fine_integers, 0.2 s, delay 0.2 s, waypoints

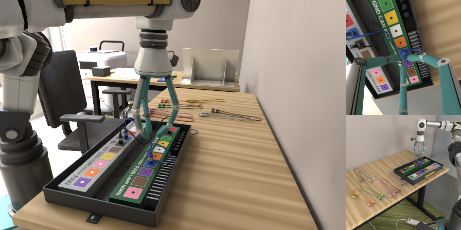R 358 -457 121, -2 2 -100, -2 -100 -2, 21, tips 0 -17 200, 15 9 199, -15 8 199. Base. Camera 186 -887 346, 44 82 -36, 89 -46 2
35807,-45657,12144,-31212,335,389,2124,0,-1736,19971,1458,869,19901,-1461,817,19929,0,0,0

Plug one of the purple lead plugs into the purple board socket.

40032,-44480,12744,-29564,-2955,2283,2065,0,-1730,19974,1395,811,19888,-1430,759,19912,4,35,-1
